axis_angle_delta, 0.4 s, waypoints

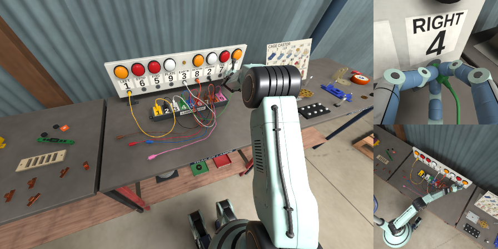R 731 -347 120, 78 -55 -32, -63 -69 -36, 5, tips 0 -5 142, 11 6 145, -12 6 145. Base. Head -18 50. Camera 51 186 567, 62 -20 -76, -31 -95 0

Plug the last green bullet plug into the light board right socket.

position: 0.0 0.0 -0.2; rotation: -0.19 -0.03 0.98 0.5; gripper: 1.5; thumb: 0.0 1.4 -0.9; index: -2.8 -1.5 -2.1; middle: 2.8 -1.5 -2.1
base: 0.0 0.0 0.0
head: 0.1 0.0
